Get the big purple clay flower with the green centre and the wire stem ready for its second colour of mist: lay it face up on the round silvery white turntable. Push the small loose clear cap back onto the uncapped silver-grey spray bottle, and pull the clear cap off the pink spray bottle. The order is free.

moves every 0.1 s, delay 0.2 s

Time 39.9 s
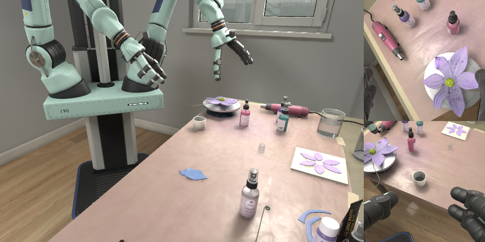C525 R479557469569572491488500401080t500448676i515550678m485550678e369445488 L558556513540591489418530450153t500592677i515410678m485410678e490461594

hold
hold
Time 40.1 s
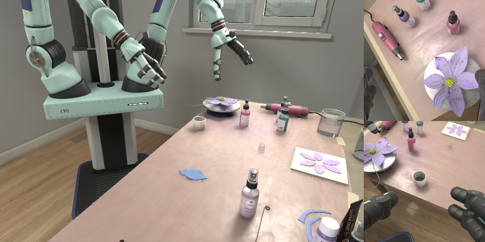C525 R479557469569572491488500401080t500448676i515550678m485550678e369445488 L558556513540591489418530450153t500592677i515410678m485410678e490461594

done
